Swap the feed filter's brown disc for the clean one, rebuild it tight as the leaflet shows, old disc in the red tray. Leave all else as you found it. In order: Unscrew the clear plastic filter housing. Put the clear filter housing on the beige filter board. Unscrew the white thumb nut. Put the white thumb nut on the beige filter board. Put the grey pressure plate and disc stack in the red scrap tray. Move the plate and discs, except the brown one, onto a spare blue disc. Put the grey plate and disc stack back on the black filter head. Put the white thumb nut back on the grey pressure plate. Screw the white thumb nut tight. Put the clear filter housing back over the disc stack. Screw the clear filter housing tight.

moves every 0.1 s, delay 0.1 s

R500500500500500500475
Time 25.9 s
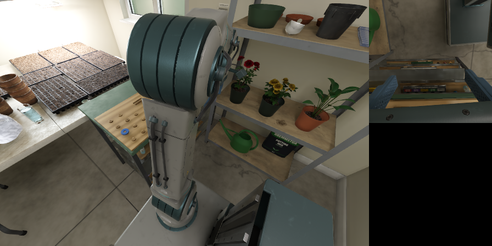C548 R535599376500600500444500417110e501521296

R494500506500504500500
R485501516500511500500
R476502527499518500500
R469502535499524500500
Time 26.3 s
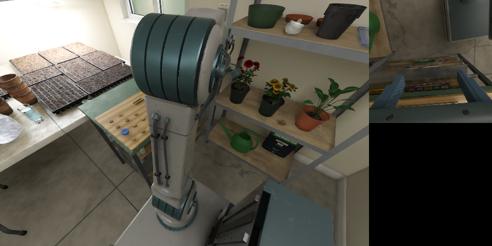C548 R529599383500600500432500427085e502522300

R465502539500527500500
R463502540501528499500
R462502538501528500500
R459502536501528500500
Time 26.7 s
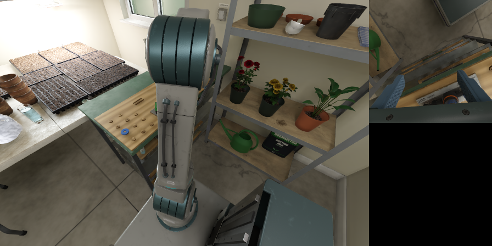C548 R513600399500600500408500460085e502525313

R457502532500527500500
R455502529500527500500
R453502523501528500500
R450502517501528500500
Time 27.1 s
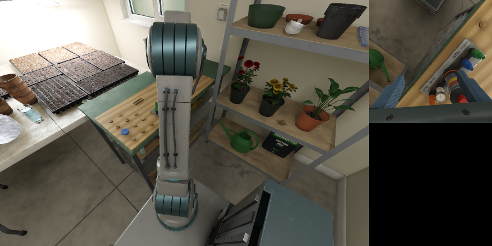C548 R493601412500600500400500501085e497529324

R447501509501528500500
R447500501501528500500
R448500492501528500500
R450500484501527501500
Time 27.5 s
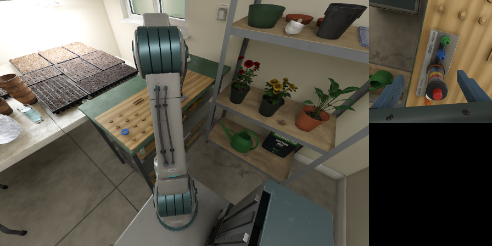C548 R470602413501600500409501542085e489531327

R452500477500527501500
R455501471500528500500
R459501466500528500500
R463501462500528501500
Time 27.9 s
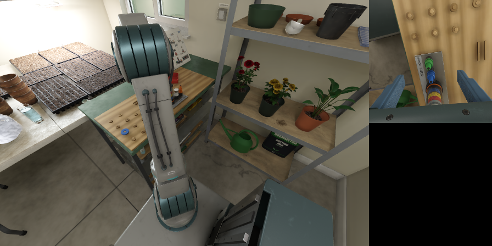C548 R450602401501600500434500575085e483528320

R467502459500528501500
R469503456500527500500
R472502454500527500500
R476502452500528500500
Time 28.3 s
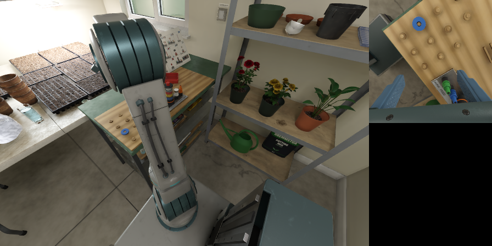C548 R436603382500600500470500595085e482524308

R479502452500527500500
R479502454500526500500
R483502461500522500500
R488502471500517500500
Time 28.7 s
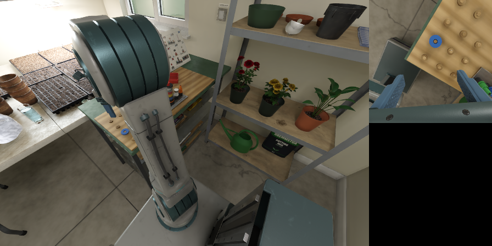C548 R427604362501600501507499600085e484522298

R493501483500510500500
R497500493499504500500
hold
R500500501
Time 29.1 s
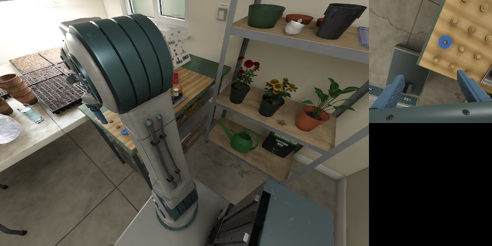C548 R425604357501600500517500599085e485522296

hold
B499500497
B495500489
B489500478
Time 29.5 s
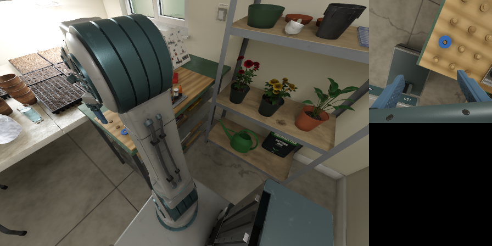C548 R426604358501600500516500599085e485522296

B483500467
B479501457
R501500501 B475501447
B471502440
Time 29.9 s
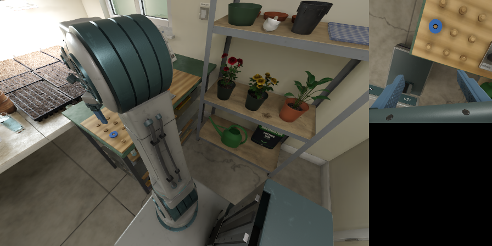C548 R426604358501600500516500599085e485522296

B467502434
B464502428
B462503424
R501500500 B461503421
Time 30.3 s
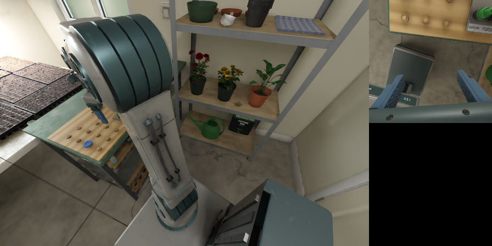C548 R426604358501600500516500599085e485522296

B461503420
B461503422
B462503423
B463503427
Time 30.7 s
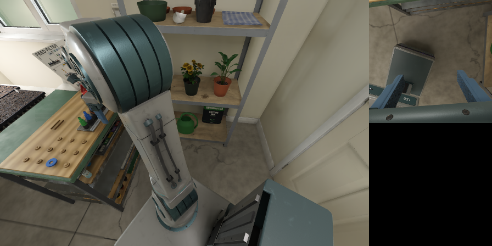C548 R426604358500600500516500599085e484522296

B465503431
B469502438
B473502446
B477502454
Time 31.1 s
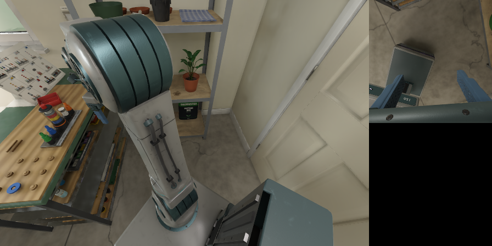C548 R426604358500600500516500599085e485522296

R499500499 B481501463
B486501474
B491501483
R499500500 B497501491
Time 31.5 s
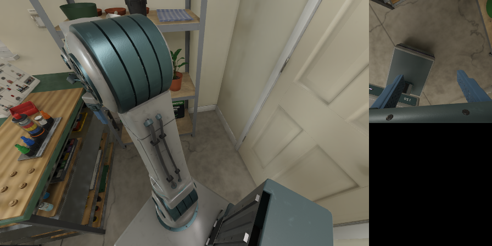C548 R426604358500600500516500599085e485522296

B506501492
B518501482
B530500466
B540499450
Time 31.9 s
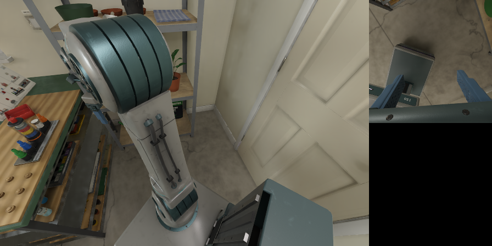C548 R425604358500600500516500599085e484522297

R500500502 B549498440
B557497434
R500501501 B562496429
B565495427
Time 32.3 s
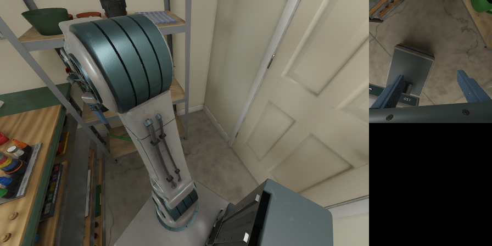C548 R426604358501600500516500599085e485522296

R501500501 B565495428
B562495432
B557495437
B550496446
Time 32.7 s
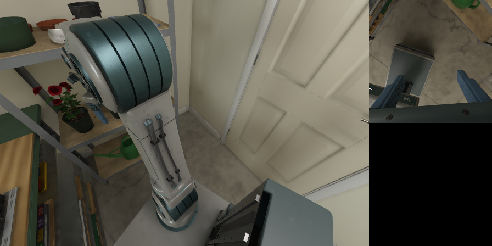C548 R426604358501600500516500599085e485522296

B542497458
B531498470
R500499498 B519498482
hold
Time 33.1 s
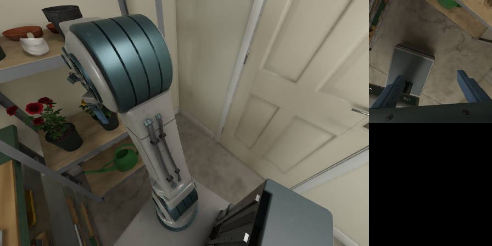C548 R426604358501600499516500599085e485522296

B502498506
B502498514
B505498522
R499501500 B508499530
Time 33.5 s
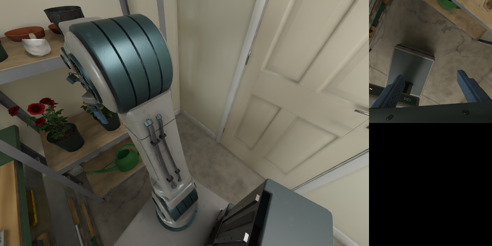C548 R426604358500600500516500599085e485522296

B510499539
R499500500 B511499547
B513499555
B515499562
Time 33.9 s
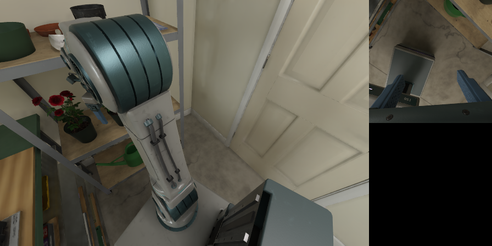C548 R425604358500600500516500599085e484522296

R499500500 B516500570
R499500499 B517500577
B519500581
B520500585
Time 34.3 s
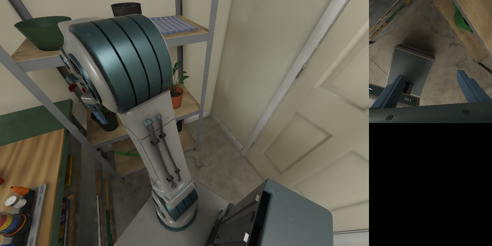C548 R425604357500600500516500599085e484522296

B521501590
B521501593
B522501594
B522501594
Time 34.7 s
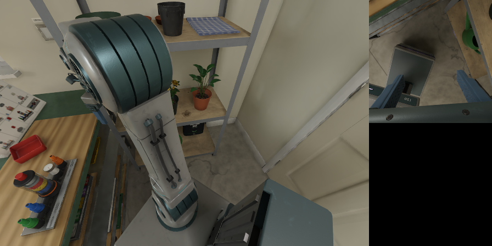C548 R425604357501600500516500599085e484522296

B522501594
B521502592
B520502589
B520502585
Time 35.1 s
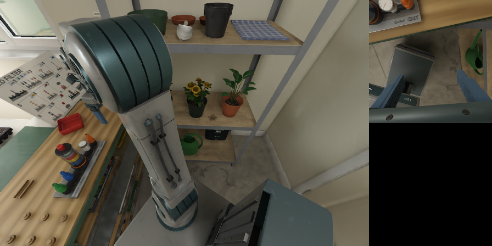C548 R425604357501600500516500599085e485522296

B519502579
B518501573
B516501567
B515501560
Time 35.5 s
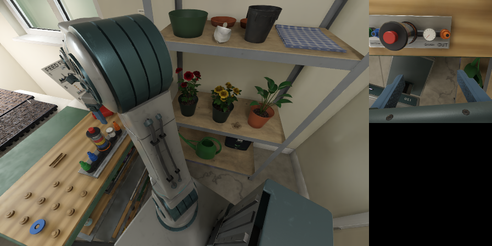C548 R425604357501600500516500599085e485522296

B513501553
B511501544
R501500500 B509501536
B507501526
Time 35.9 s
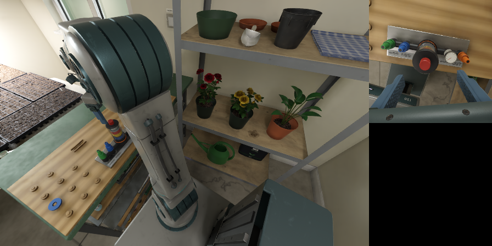C548 R425604357501600500516500599085e485522296

R501500501 B504501517
B502501507
hold
hold
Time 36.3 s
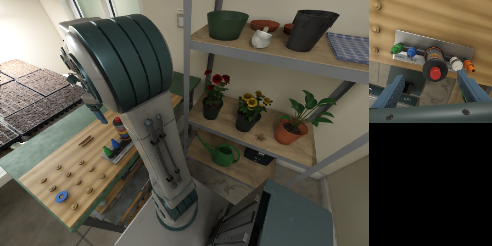C548 R425604358501600500516500599085e485522296

hold
hold
hold
hold
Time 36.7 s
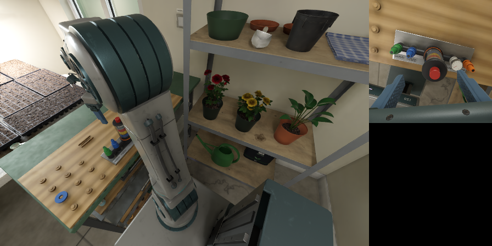C548 R425604358501600500516500599085e485522296

hold
R505513503500500500487 B500500500
R509527505
R508539504
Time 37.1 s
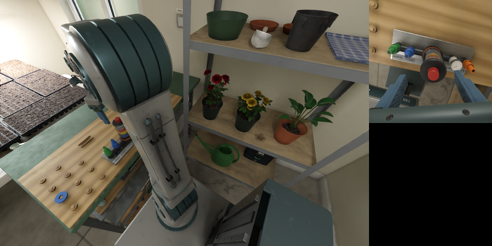C548 R427610359501600500517500599072e484522297

R504543502
R502537501
R501527500
R500514499
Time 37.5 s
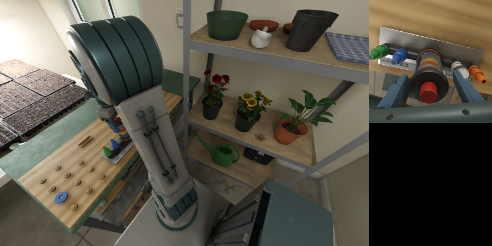C548 R429626359501600500516500599072e480523302

hold
R500500500
hold
R500500500500500501460
R500500500500500501460
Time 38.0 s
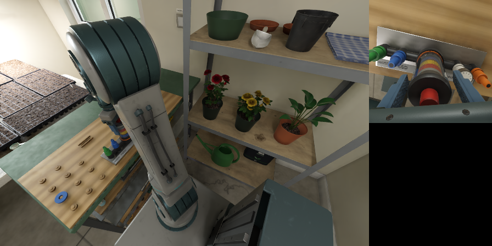C548 R429627359500600500516500599066e480523302

R500500501501500500460
R500500501500500500490
R500500501500496500490
R500500501500477500490
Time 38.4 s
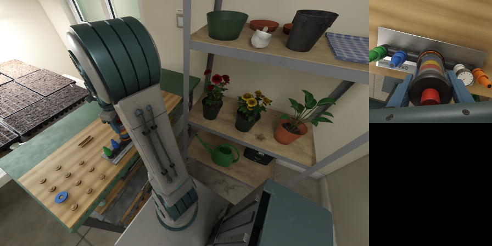C548 R428627359500600500515500599054e480523303

R500499501500456500500
R500499501500446500500
R500499501500445500500
R500499501500445500500
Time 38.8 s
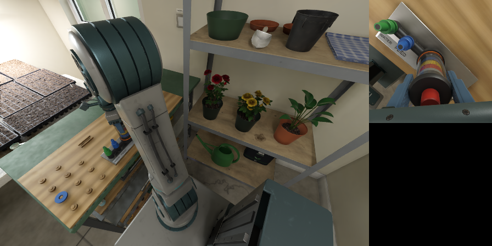C548 R428627359500600500445500583054e481523303

R500499501500445500500
R501499501500445500500
R501499501500445500500
R501499500499445500500
